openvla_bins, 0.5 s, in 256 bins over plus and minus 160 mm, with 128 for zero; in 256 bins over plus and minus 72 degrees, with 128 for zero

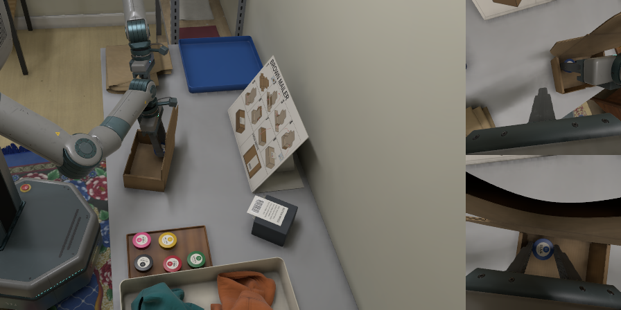R -250 -28 1695, 13 68 72, -9 73 -68, 54. L -299 -193 1732, 7 84 53, -9 54 -84, 0. Base. Camera 2092, 9 -67 -74

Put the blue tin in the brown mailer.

127 134 135 128 128 128 138 128 128 128 128 128 128 0 128 128 128
